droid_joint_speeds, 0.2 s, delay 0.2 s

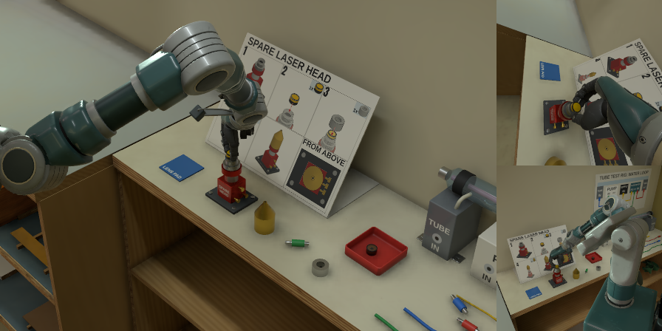R joints -32 130 -13 97 11 19 99, 514 -406 135, 1 0 -100, 91 41 1, 17, tips 15 29 124, 24 63 125, 6 61 125, -10 42 56, -22 42 51. Torso joints 728. Base. Camera -966 -790 1222, 78 18 -59, 24 -97 1

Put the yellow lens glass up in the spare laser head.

[-0.01, 0.00, 0.01, -0.02, -0.01, 0.02, -0.01, 0.75, 0.000, -0.015, 0.002, 0.001, 0.011, 0.000, 0.000, 0.013, 0.004, 0.000, 0.000, 0.000, 0.000, 0.000, 0.000, 0.000, 0.000, 0.000, 0.00]
